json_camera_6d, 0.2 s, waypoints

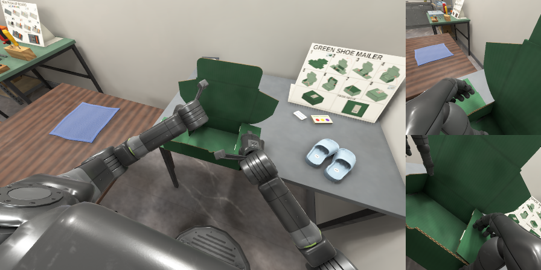R 152 61 629, 1 39 92, 23 -90 38, 85, tips 15 0 125, 21 98 125, 4 101 124, -13 91 121, -27 91 108. L -45 -78 684, 35 14 93, 87 33 -38, 78, tips 15 -1 124, 21 -95 125, 4 -94 125, -12 -94 122, -28 -93 108. Base. Head 20 51. Camera 625, -1 -62 -79
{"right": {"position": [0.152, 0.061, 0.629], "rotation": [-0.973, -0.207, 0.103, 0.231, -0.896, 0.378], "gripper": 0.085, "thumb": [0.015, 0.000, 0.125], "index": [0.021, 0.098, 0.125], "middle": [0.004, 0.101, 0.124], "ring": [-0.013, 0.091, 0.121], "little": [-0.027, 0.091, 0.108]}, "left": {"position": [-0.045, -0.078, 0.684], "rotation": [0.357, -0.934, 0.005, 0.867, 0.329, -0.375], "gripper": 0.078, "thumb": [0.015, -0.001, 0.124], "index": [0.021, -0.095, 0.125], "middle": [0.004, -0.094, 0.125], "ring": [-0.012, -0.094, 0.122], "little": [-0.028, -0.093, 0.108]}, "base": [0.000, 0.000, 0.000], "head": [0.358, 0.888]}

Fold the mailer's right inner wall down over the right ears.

{"right": {"position": [0.153, 0.071, 0.639], "rotation": [-0.973, -0.203, 0.109, 0.230, -0.879, 0.418], "gripper": 0.069, "thumb": [0.015, 0.014, 0.126], "index": [0.021, 0.088, 0.127], "middle": [0.004, 0.091, 0.125], "ring": [-0.013, 0.091, 0.121], "little": [-0.027, 0.093, 0.107]}, "left": {"position": [-0.051, -0.079, 0.682], "rotation": [0.512, -0.859, 0.006, 0.799, 0.474, -0.371], "gripper": 0.084, "thumb": [0.015, 0.002, 0.124], "index": [0.021, -0.097, 0.125], "middle": [0.004, -0.097, 0.125], "ring": [-0.012, -0.097, 0.122], "little": [-0.028, -0.097, 0.106]}, "base": [0.000, 0.000, 0.001], "head": [0.360, 0.886]}
